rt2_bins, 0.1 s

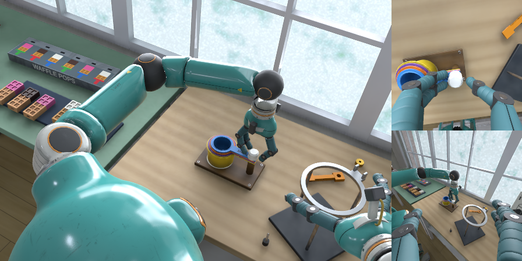R 293 -226 409, 57 73 -37, 81 -57 11, 126, tips 0 -75 146, 12 74 147, -12 74 147. L 504 75 101, 0 -1 -100, 7 -100 1, 33, tips 0 26 145, 12 -24 146, -12 -25 147. Base. Camera -198 -360 988, 51 48 -71, 72 -69 5

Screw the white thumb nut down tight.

0 128 128 128 128 128 128 0 128 128 128 128 128 128 128 128 128 128 128 128 127 130 170 188 128 128 128 128 128 128 128 128 128 128 128 128
